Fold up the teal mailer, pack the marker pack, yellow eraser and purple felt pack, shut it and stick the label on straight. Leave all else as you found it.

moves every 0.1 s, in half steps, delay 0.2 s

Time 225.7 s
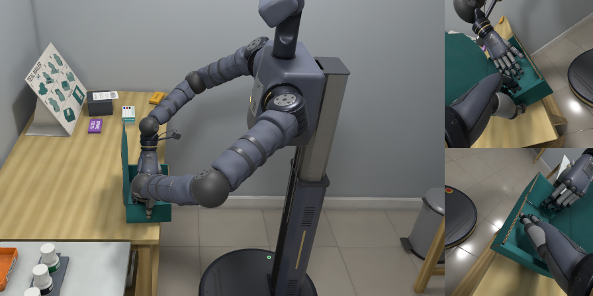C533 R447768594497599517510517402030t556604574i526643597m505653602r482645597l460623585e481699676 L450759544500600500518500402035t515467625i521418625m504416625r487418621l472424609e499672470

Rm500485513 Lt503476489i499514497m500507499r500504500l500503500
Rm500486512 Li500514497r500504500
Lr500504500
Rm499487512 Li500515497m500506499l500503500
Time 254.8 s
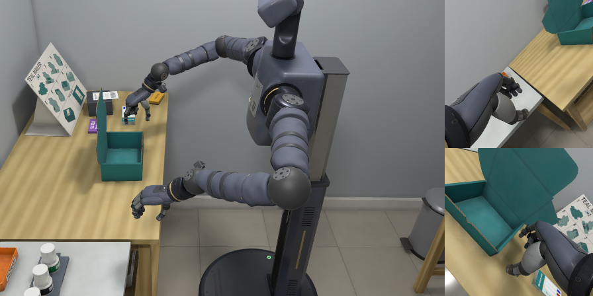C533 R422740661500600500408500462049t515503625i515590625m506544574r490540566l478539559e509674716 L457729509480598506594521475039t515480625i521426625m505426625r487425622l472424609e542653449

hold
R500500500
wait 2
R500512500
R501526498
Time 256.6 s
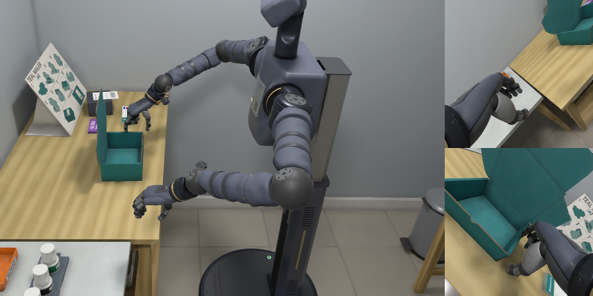C533 R423747658493600498408493463050t515502624i514591626m506544574r490540566l478539559e509678715 L458729508480598506594521475039t515480625i521426625m505426625r487425622l472424609e542653449

R501540506
R499526504
R498506503i503499500
R497482498
R496460488
R507452457502502497500i499500500
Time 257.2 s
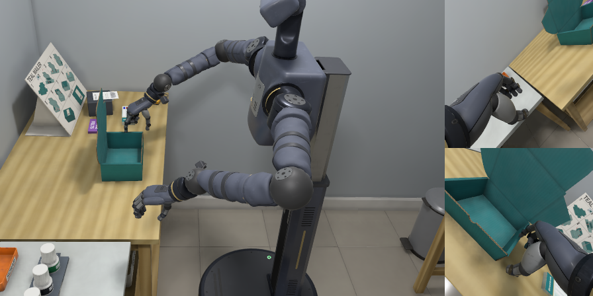C533 R423747659496600499407496463050t515502624i516591626m506544574r490540566l478539559e508678715 L458729508480598506594521475039t515480625i521426625m505426625r487425622l472424609e542653449

R524464425501504498500
R533482404501504498500i498501500
R532494399501504498500
R531502398501506498500e460540459
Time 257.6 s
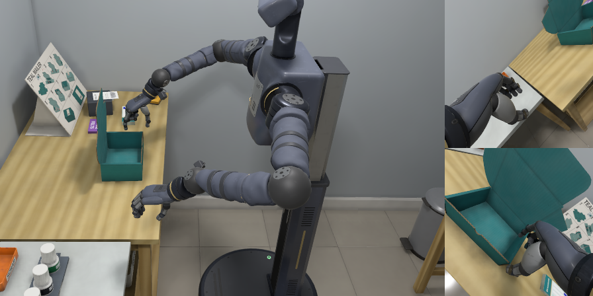C533 R425739650499600500407499464050t515502624i516590626m506544574r490540566l478539559e505678713 L457729509480598506594521475039t515480625i521426625m505426625r487425622l472424609e542653449

R532502396500506500500e458542452
R535498395500504500500
R533500397500504500500
R527506410500504500500
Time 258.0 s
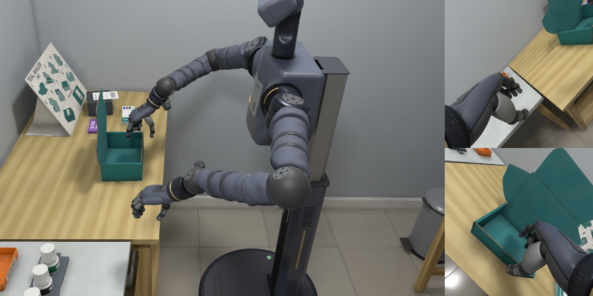C533 R431739628500600500405500468050t515502624i515591626m506544574r490540566l478539559e498687705 L457729509480598506595521475039t515480625i521426625m505426625r487425622l472424609e542653449

R520514427500504500500
R511524447
R507528464
R503518481
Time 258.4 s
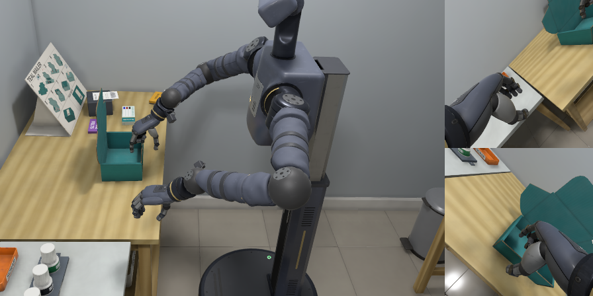C533 R438740609500600501404500471050t515502624i515591626m506544574r490540566l478539559e490696692 L457729508480598506594521475039t515480625i521426625m505426625r487425622l472424609e542653449

R502508494
hold
hold
hold
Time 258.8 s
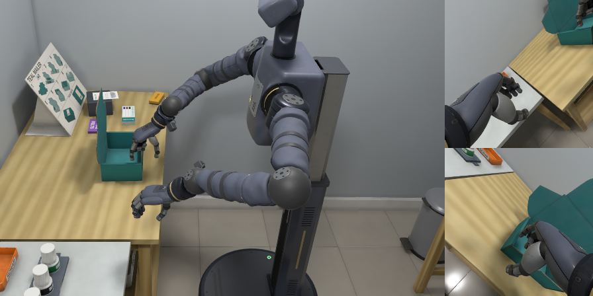C533 R438744603500600501404500471050t515502624i515591626m506544574r490540566l478539559e490700687 L457729509480598506594521475039t515480625i521426625m505426625r487425622l472424609e542653449

R502512501
R504524501500498500500
R506530502e505504503
R506530502
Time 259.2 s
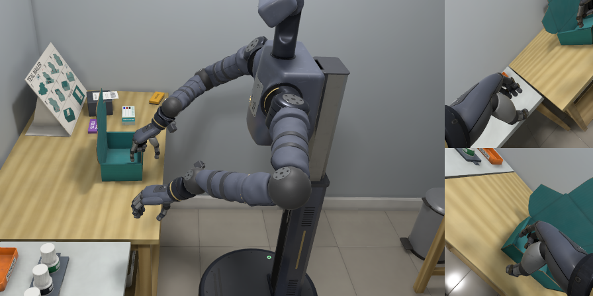C533 R439745604500600501404500471050t515502624i515591626m506544574r490540566l478539559e490700687 L457729509480598506594521475039t515480625i521426625m505426625r487425622l472424609e542653449

R507540504
R506546506i501499500
R504546508i502498500
hold
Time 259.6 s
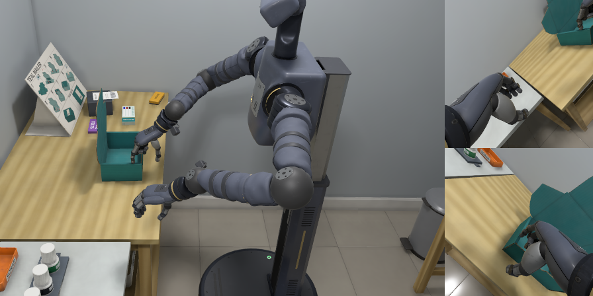C533 R440747603495600499405495470051t515502624i513593625m506544574r490540566l478539559e491701688 L458729509480598506594521475039t515480625i521426625m505426625r487425622l472424609e542653449

Ri503495501
hold
Ri504494502
R503542507
Ri504493503
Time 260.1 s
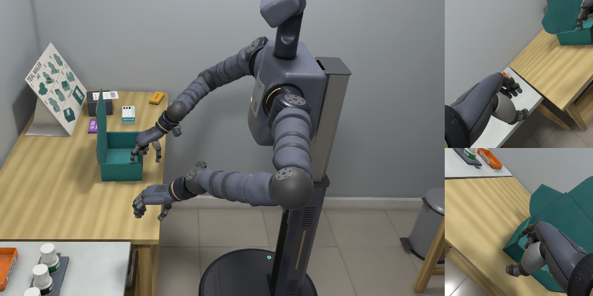C533 R440748603493600498405492470051t515502624i513593624m506544574r490540566l478539559e493702689 L458729509480598506594521475039t515480625i521426625m505426625r487425622l472424609e542653449

hold
Ri503492502
Ri503491502
hold
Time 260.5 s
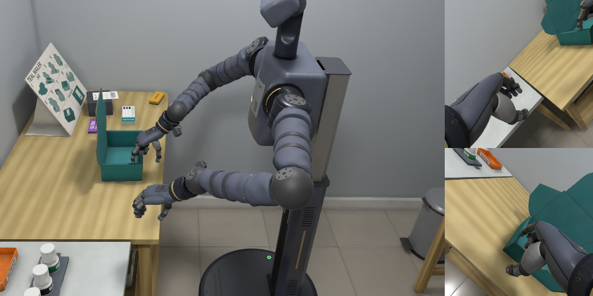C533 R440747603492600497405492470051t515502624i515594625m506544574r490540566l478539559e493702689 L458729509480598506594521475039t515480625i521426625m505426625r487425622l472424609e542653449

Ri502490502
Ri501490501
Ri500489501
R500538510t500495500i500495501
